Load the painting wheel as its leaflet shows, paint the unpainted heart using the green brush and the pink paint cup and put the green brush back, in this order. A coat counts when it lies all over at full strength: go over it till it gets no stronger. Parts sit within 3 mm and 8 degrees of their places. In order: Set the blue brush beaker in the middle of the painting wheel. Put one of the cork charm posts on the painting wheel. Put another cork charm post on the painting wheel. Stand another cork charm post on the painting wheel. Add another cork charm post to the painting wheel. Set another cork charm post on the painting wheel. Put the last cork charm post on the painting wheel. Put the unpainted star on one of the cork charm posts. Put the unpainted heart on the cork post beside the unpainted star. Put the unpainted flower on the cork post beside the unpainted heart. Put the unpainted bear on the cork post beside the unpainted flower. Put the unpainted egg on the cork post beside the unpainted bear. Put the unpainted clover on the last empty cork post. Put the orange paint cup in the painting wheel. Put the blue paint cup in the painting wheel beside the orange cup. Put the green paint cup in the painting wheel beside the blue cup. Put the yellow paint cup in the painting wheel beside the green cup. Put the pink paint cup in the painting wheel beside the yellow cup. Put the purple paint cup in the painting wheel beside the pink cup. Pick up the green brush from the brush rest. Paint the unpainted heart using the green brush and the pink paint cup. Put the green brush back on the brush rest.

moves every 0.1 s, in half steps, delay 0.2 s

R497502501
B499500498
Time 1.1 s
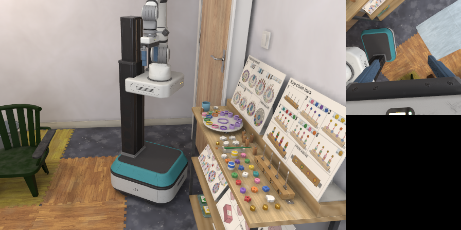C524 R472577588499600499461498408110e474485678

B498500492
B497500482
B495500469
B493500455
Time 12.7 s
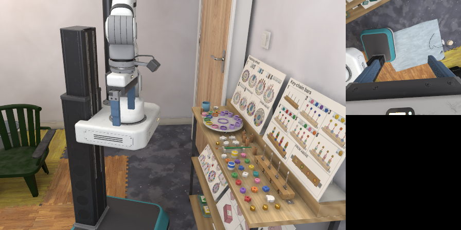C524 R465577425499600498482498402110e448486508

hold
hold
hold
hold
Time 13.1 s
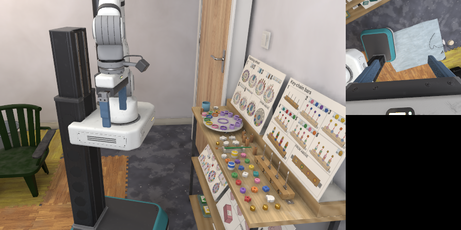C524 R461577424500600499482499402110e448486508

hold
hold
R480502493 B500500500
E510501
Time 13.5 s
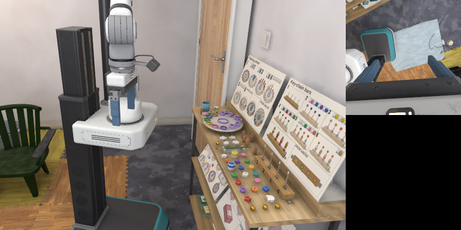C524 R467577426498600498483498402110e448486508

E533504
E566508
E601512
E628515
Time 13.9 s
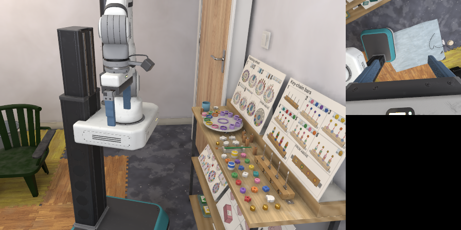C524 R464577425500600499482498402110e448486508

E645517
E650518
E641517
E620514
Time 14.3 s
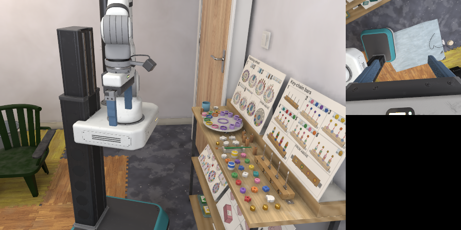C524 R465577425499600498482498402110e448486508

E587510
E551506
hold
hold
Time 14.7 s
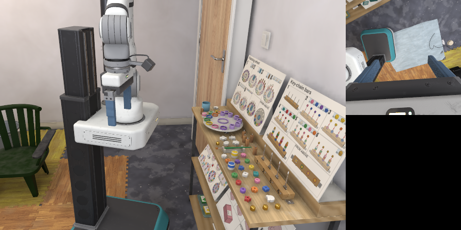C524 R464577425499600498482498402110e447486508

hold
hold
hold
hold
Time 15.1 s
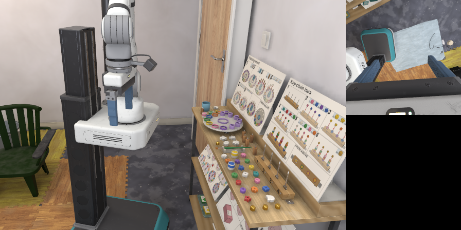C524 R465577425499600498482498402110e447486508

R501504496
R499512496e507504528
R495522495e507514528
R496534497e506528530
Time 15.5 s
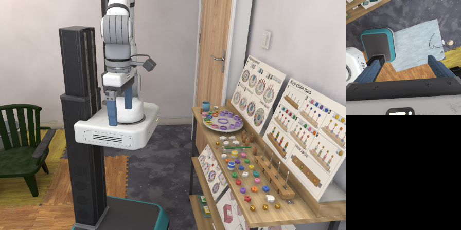C524 R465577425499600498482498402110e447486508

R498544498e507536528
R499554496e507540526
R499556496e507540524
R499554496e507540526
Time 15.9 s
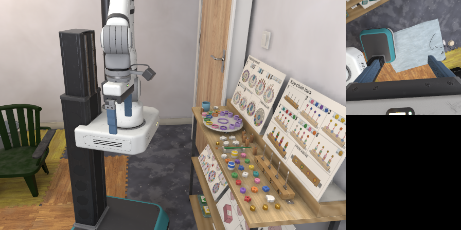C524 R464584425499600498482498402110e447492508

R499548496e507540528
R499546496e507540528
R499544496e507540528
R498546498e507540528
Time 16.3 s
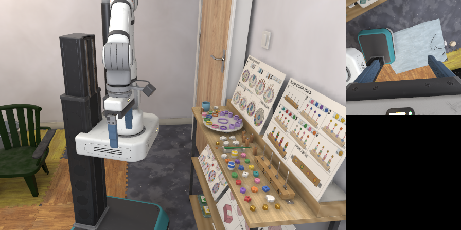C524 R464594425499600498482498402110e447501507

R498546498e507540528
R499548496e507540526
R499544496e507540528
R497546495e505540526
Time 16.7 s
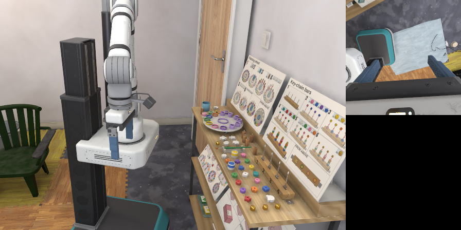C524 R464603425499600498482498402110e448510507

R496546497e505540527
R498548498e505540526
R498546498e505540526
R499546496e505540526
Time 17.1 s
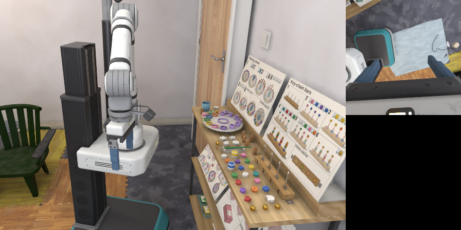C524 R464612425499600498482498402110e448519507

R499546496e505540526
R499542496e505540527
R498532498e504538531
R498520498e504524529
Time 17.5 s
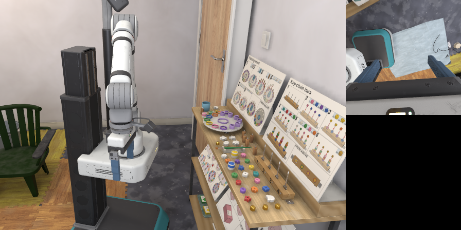C524 R464621425499600498482498402110e448528507

hold
hold
R511504508500498500500
R524500521
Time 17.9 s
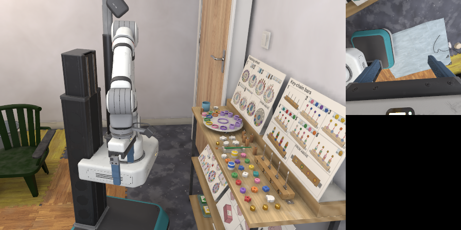C524 R464624425499600498482498402110e448534508

R541496539500498500500
R553494550502496500500
R564494564
R569492573502496498500
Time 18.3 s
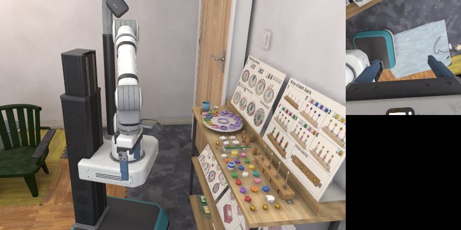C524 R471623431499600498484498401110e448533512

R569492580500496498500
R567494581500494498500
R567494583502494500500
R565494583
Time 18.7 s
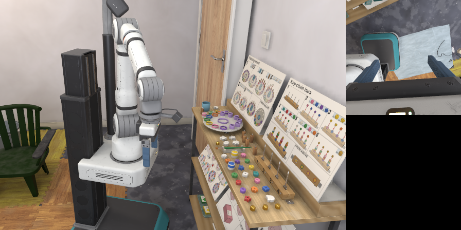C524 R486621446499600498487498401110e446533523

R562494584502496498500
R560494586502494498500
R557494589502494498500
R557494589502496498500
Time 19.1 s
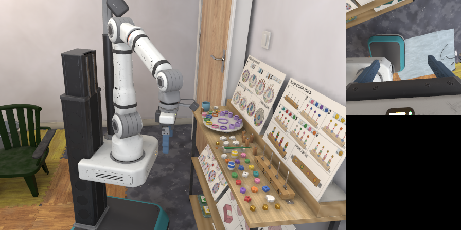C524 R499619465499600498490498400110e440533532

R555494591502496498500
R553496590502496498500
R553496590502494498500
R551496592502494498500
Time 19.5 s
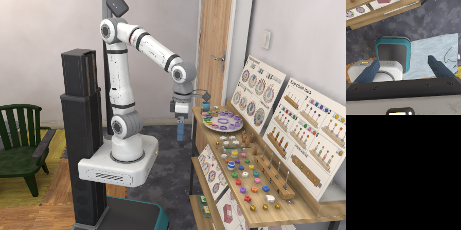C524 R512618484499600498493498400110e433534534

R551496592
R550496594502496500500
R548496596502494500500
R547496598502494498500
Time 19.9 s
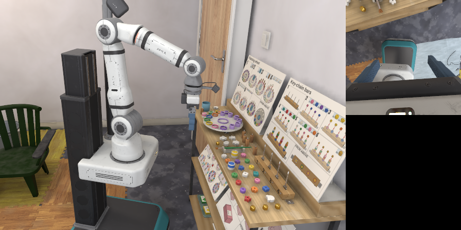C524 R523617503499600498496498400110e430534530

R545498597502496498500
R545498597502496498500
R545498599502494498500
R545496601502494498500
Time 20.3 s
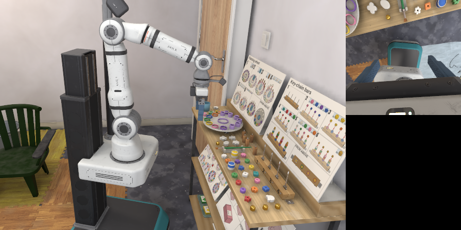C524 R533616524499600498500498400110e434533525

R543496601
R543498601502496500500
R540498602502494500500
R540500602502494498500
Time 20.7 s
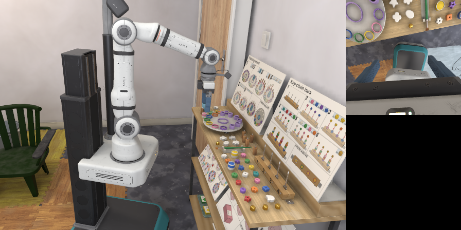C524 R542615545500600499503499400110e444533524

R540500604502496498500
R540498604502496498500
R538498606502494500500
R536500603
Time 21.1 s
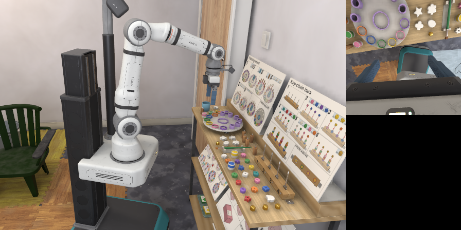C524 R550615566500600499507499400110e456533528

R536500603502496498500
R534500603502496498500
R529500596502494500500
R527500587
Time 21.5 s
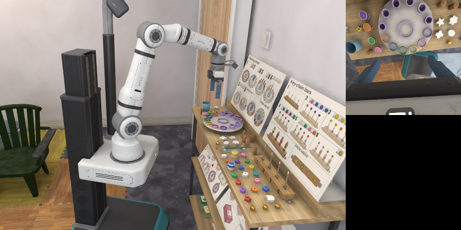C524 R558615588500600500510500400110e469536537

R522500572500496498500
R515500556
R508500538502498498500
R505500524
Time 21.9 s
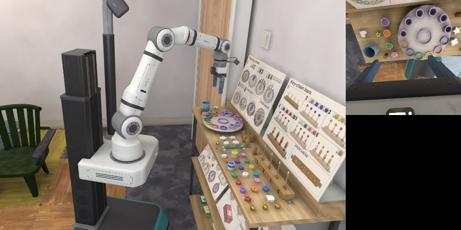C524 R564615605500600499513499401110e479541547

R500500510
R498500502500500500500
hold
hold
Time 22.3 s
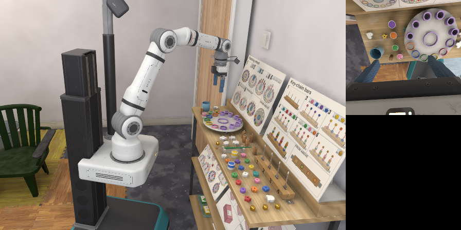C524 R565615610500600500513500401110e482543551

R492508511500500500460
R485522525500500500460
R478544549500500500460
R473560562500500498500
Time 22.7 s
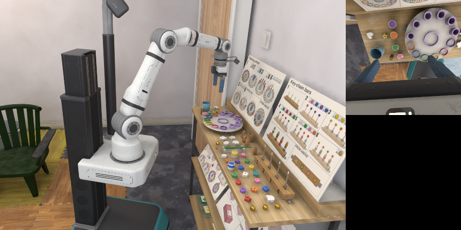C524 R565616611500600500513500401110e483544551

R468570569500500498461
R468572569
R469572569
R470570567500500500500
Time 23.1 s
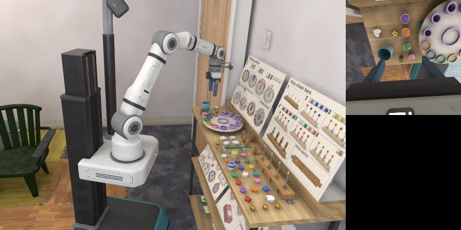C524 R560628624500600500513500401079e484547558

R475556554
R480538537
R489518516
R493506505
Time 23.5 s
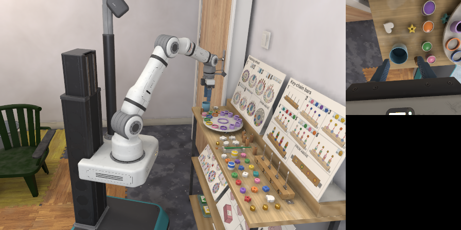C524 R555641637500600499513499401063e486552567

hold
hold
R498508498
R498520500
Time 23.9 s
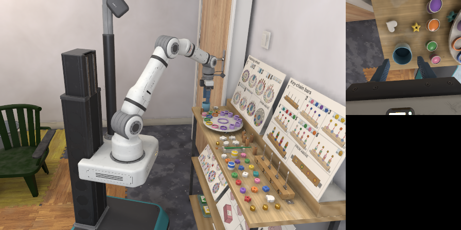C524 R554643638500600500513500401063e487553569

R498534500
R498542500
R498542500
R498538500500500498484
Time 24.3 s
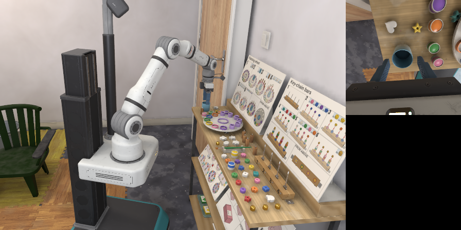C524 R554648638500600500514500401063e487554570

R496526499
R496512497
R496504497500500500500
hold
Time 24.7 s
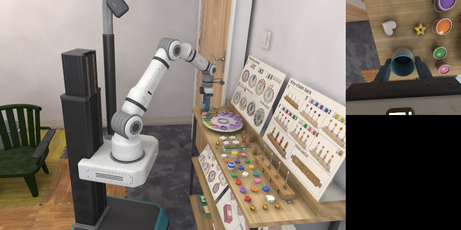C524 R555654639501600500514500401049e489556572

hold
hold
hold
R497486493
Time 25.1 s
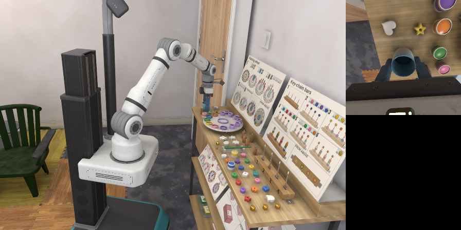C524 R555654638501600500514500401049e489556572

R501466486
R507438465
R514422442
R519426418
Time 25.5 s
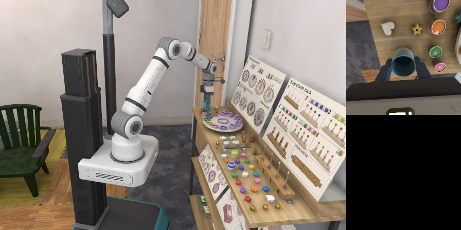C524 R555650637501600500514500401049e488555570

R523444407
R527470397
R528490391
R529500388
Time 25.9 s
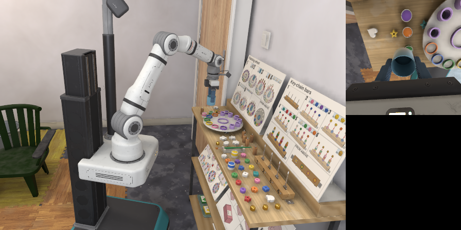C524 R560637620501600500514500401049e485548560

R531500390
R531500390
R528500393
R521500417
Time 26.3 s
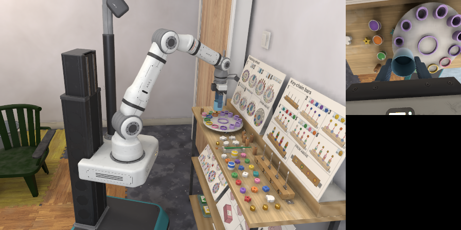C524 R567636598501600500514500401049e484544549

R513500446
R505500475
hold
hold
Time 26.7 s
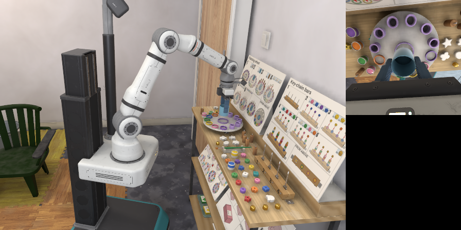C524 R571637582500600500514500401049e485542542

hold
R496510499
R496522501
R496534501
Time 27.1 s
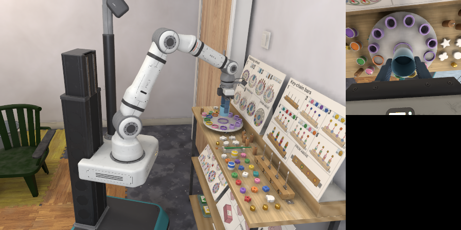C524 R572636582501600500514499401049e485542542

R496538499
R496532497
R496522497
R496514499
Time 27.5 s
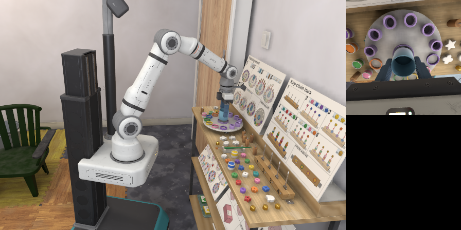C524 R571643582500600499514499401049e487543543

R496510499
R498506500
hold
hold
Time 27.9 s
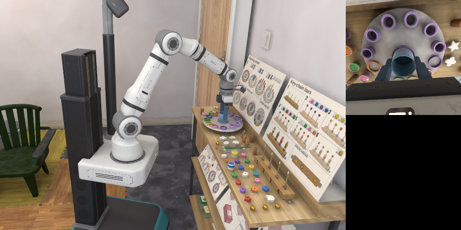C524 R571646583501600500514499401049e488544544

R496500497
R496500497500500500509
hold
hold
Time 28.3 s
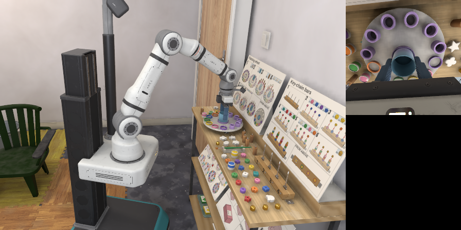C524 R571647583501600500514499401049e488544544

hold
R496496499
R496482499
R496466499
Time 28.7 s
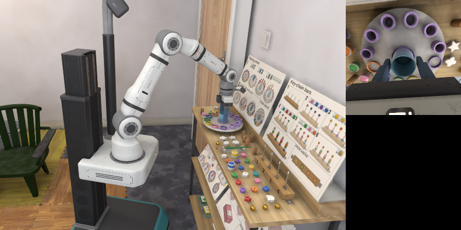C524 R571647582500600499514499401058e488544544

R496458499
R493460505500500500472
R480474529
R464490556
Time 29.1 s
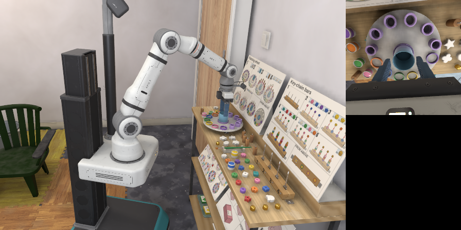C524 R571640583501600499513499401058e486543543

R449500577
R443500588
R440500594
R440500596
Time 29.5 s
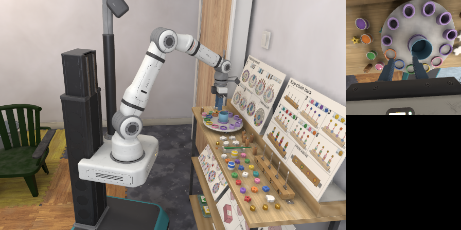C524 R564638595501600499513499401036e483542546

R442508594
R445516589
R455528568
R469534543
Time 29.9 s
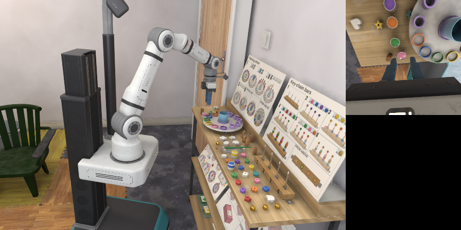C524 R552639615501600499513499401030e480543553

R484524519
hold
R496500499
hold
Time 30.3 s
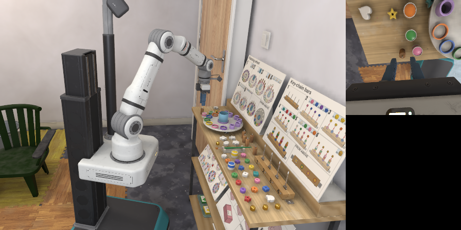C524 R547644623500600499513499401030e480545559

hold
hold
R496498497
R495498495
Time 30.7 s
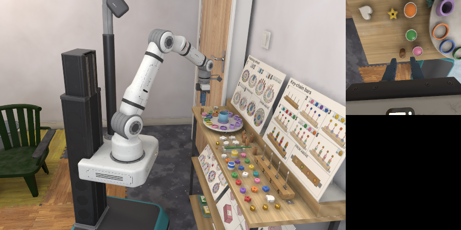C524 R547644623500600500513500401030e480545559

hold
hold
hold
R498510502
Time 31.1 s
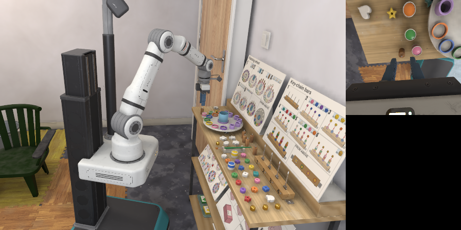C524 R547644623500600500513500401030e480545559

R498520502
R498534502
R498540502
R496544501
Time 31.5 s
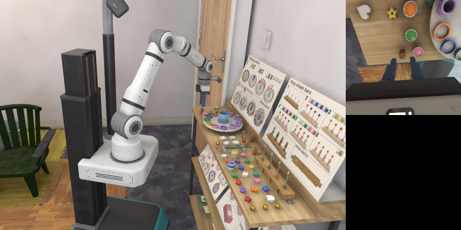C524 R547647623500600500514500401030e480545559

R496538499500500498483
R496526497
R498512498
R498504500
